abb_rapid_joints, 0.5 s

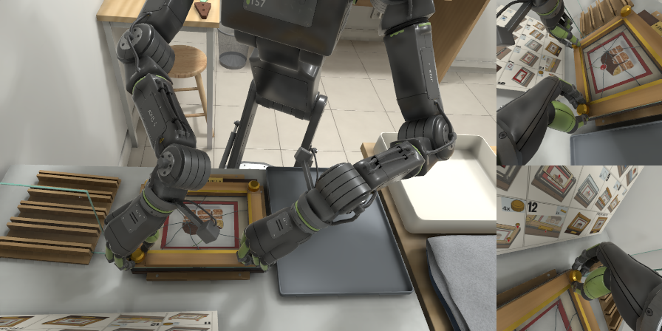R joints 63 -2 -70 50 19 -87 75, 619 -48 856, -9 -14 -99, 88 -48 -1, 16, tips 12 31 124, 25 64 126, 5 60 125, -10 40 59, -21 40 54. L joints 34 34 -35 93 58 -68 -20, 520 162 857, 0 -1 -100, -64 77 0, 16, tips 15 -33 124, 24 -65 126, 6 -63 124, -10 -40 59, -21 -40 54. Torso joints 457. Base. Camera 828 210 1452, -64 -20 -75, -39 92 9
T_ROB_R: MoveAbsJ [63.4,-1.6,-70.3,50.2,19.3,-87.3,75.4], vmax, fine, tool0;
T_ROB_R: g_MoveTo 16.0;
T_ROB_R: Set_thumb [12.0,31.2,123.9];
T_ROB_R: Set_index [25.4,64.4,125.6];
T_ROB_R: Set_middle [5.2,59.9,125.2];
T_ROB_R: Set_ring [-9.6,39.9,59.4];
T_ROB_R: Set_little [-20.8,40.1,53.8];
T_ROB_L: MoveAbsJ [34.5,34.0,-35.4,92.6,58.4,-67.7,-19.8], vmax, fine, tool0;
T_ROB_L: g_MoveTo 16.1;
T_ROB_L: Set_thumb [15.4,-32.7,124.3];
T_ROB_L: Set_index [23.8,-64.6,125.7];
T_ROB_L: Set_middle [6.2,-63.1,124.4];
T_ROB_L: Set_ring [-9.6,-40.4,59.1];
T_ROB_L: Set_little [-20.9,-40.3,54.0];
Set_torso [456.9];
Set_base [0.0,0.0,0.0];

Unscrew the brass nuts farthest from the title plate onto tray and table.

T_ROB_R: MoveAbsJ [62.8,16.7,-75.2,69.7,37.4,-57.5,29.9], vmax, fine, tool0;
T_ROB_R: g_MoveTo 0.2;
T_ROB_R: Set_thumb [17.8,47.4,119.0];
T_ROB_R: Set_index [22.2,54.4,122.4];
T_ROB_R: Set_middle [5.6,53.8,122.3];
T_ROB_R: Set_ring [-10.1,41.4,56.6];
T_ROB_R: Set_little [-21.2,41.1,51.3];
T_ROB_L: MoveAbsJ [26.7,23.3,-33.5,103.6,11.1,-83.2,40.4], vmax, fine, tool0;
T_ROB_L: g_MoveTo 1.2;
T_ROB_L: Set_thumb [16.8,-46.6,119.8];
T_ROB_L: Set_index [22.8,-56.5,123.2];
T_ROB_L: Set_middle [6.3,-58.8,122.8];
T_ROB_L: Set_ring [-10.0,-41.8,56.4];
T_ROB_L: Set_little [-20.9,-40.9,51.4];
Set_base [0.1,0.0,0.0];
